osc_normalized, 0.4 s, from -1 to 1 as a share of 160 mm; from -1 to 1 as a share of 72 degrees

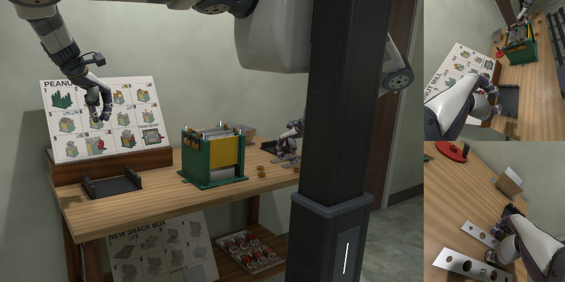R 412 -381 794, 0 0 -100, 100 2 0, 39, tips 15 20 124, 23 74 125, 6 74 125, -10 41 66, -22 39 59. L 407 389 1049, 0 0 -100, -57 82 0, 17, tips 15 -31 124, 24 -63 126, 7 -63 125, -10 -40 66, -21 -39 60. Base. Camera -586 644 1261, 81 -52 -28, -54 -84 1

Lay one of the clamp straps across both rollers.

[0.001, 0.001, 0.002, 0.000, 0.000, 0.000, 0.48, -0.001, 0.026, 0.001, 0.000, -0.034, 0.000, 0.000, -0.042, 0.000, 0.000, 0.000, 0.000, 0.000, 0.000, 0.000, 0.000, 0.000, 0.000, 0.000, 0.000, 0.000, 0.65, 0.000, 0.000, 0.000, 0.000, 0.000, 0.000, 0.000, 0.000, 0.000, 0.000, 0.000, 0.000, 0.000, 0.000, 0.000, 0.000, 0.000, 0.000]
